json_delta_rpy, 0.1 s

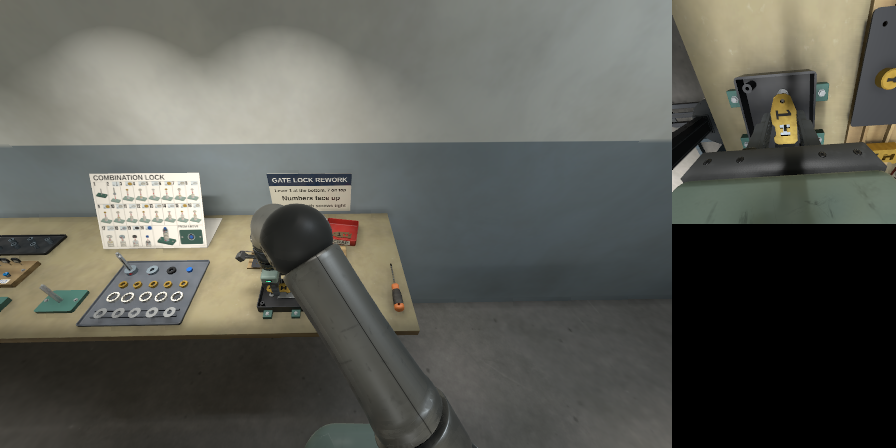R 507 350 51, 0 0 -100, 100 4 0, 35. Camera 17 151 750, 76 1 -65, 1 -100 0

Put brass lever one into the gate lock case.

{"arm": {"position": {"x": -0.1, "y": -0.4, "z": -2.1}, "grip": 0.23}}
